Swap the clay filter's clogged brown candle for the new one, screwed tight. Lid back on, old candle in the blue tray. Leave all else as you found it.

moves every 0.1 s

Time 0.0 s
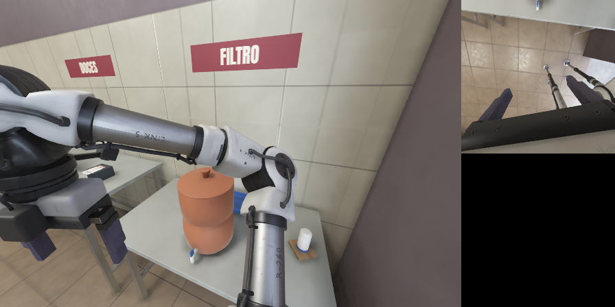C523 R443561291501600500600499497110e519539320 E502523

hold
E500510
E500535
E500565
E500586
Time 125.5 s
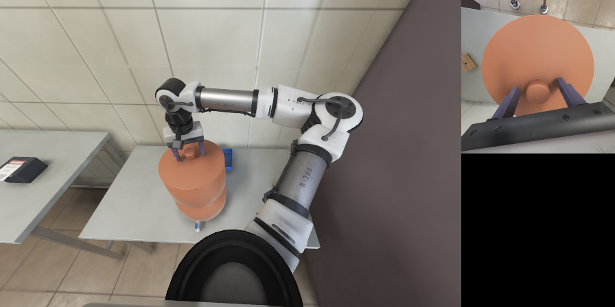C548 R464606341500600500405500467075e552549318 E502548

R500483500
R500470499
R500460497
R499458489e497483493
R499463476e499484491
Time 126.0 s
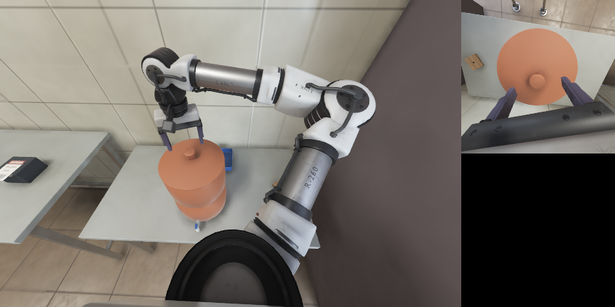C548 R464588338500600500405500467090e551541315 E502548

R498472465e502485490
R498481458e502495496
R498488461e501506503
R499494470e500506503
R499498482
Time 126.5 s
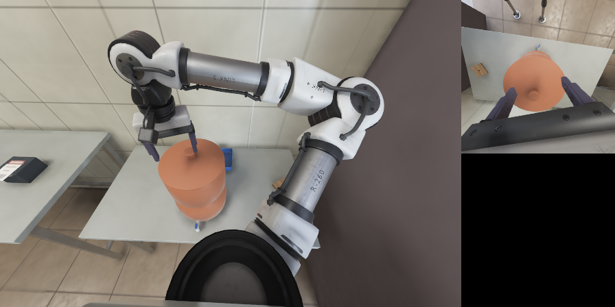C548 R463580319500600501405500467090e552539313 E502548

R500500492
R500500498
hold
hold
hold
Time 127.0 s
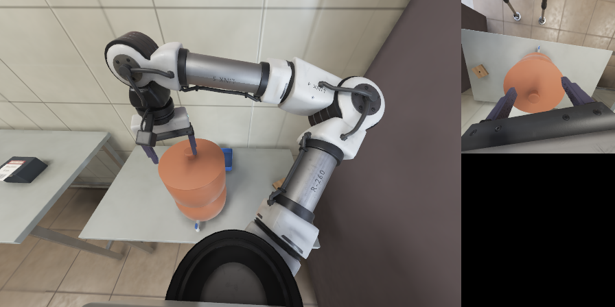C548 R463580318500600500405500467090e552539313 E502548

hold
hold
hold
hold
hold
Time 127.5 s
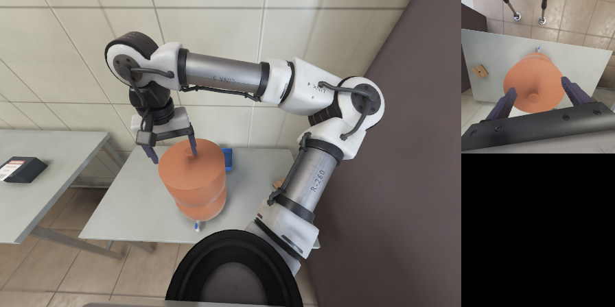C548 R463580318500600500405500467090e552539313 E502548

done
